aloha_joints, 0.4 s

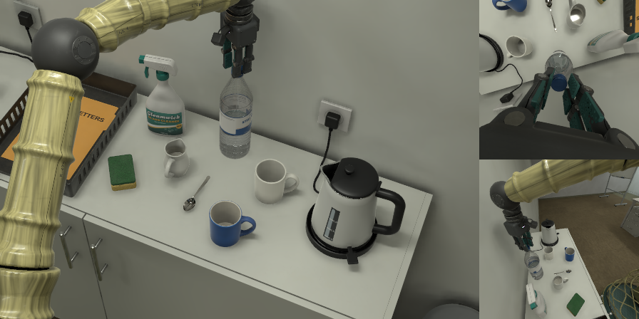R joints 129 -18 -24 65 32 -71 14, 933 -171 319, 0 0 -100, 47 88 0, 27. Torso joints 634. Camera -217 -790 1553, 56 29 -77, 49 -87 3
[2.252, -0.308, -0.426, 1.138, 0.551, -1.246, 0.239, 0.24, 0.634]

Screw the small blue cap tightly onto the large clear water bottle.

[2.224, -0.309, -0.432, 1.130, 0.557, -1.237, 0.971, 0.00, 0.634]
